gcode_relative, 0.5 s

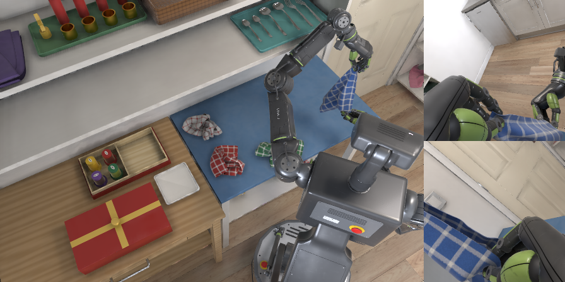R 474 73 995, 32 95 -3, 95 -32 0, 0, tips 15 39 125, 22 50 126, 4 48 125, -12 47 122, -28 49 109. L 503 101 1216, 0 -5 -100, -8 100 -5, 0, tips 18 -49 122, 21 -63 125, 4 -46 125, -12 -51 121, -28 -53 110. Base. Camera -578 204 2206, 49 24 -84, 39 -92 -4

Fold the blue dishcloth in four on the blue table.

T1 G91 G1 X-1.8 Y-21.3 Z15.3 A-14.1 B1.4 C-3.3 S0.0
T2 G91 G1 X26.6 Y12.9 Z-7.9 A-4.2 B-1.5 C7.6 S0.1
